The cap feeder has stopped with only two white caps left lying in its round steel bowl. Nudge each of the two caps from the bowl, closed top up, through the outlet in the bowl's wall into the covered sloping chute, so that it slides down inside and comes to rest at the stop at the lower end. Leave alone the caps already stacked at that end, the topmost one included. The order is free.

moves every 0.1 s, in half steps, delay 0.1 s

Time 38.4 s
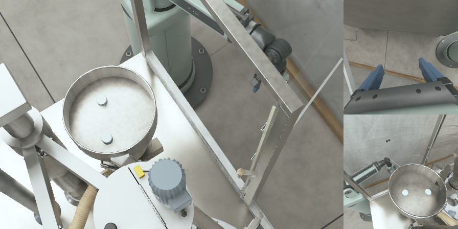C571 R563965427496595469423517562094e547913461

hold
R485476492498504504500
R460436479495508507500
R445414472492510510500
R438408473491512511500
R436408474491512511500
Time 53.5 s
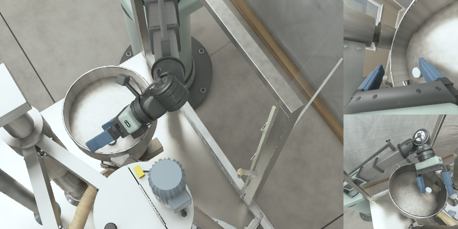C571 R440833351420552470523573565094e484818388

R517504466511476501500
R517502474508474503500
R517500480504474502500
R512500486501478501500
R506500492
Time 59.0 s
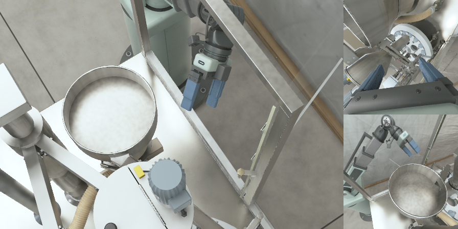C571 R502833371469560426560573534094e512816430

hold
hold
hold
hold
hold
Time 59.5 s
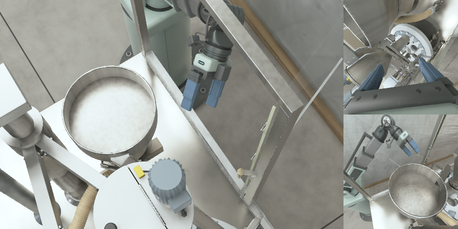C571 R502833371469560426560573534094e512816430

done
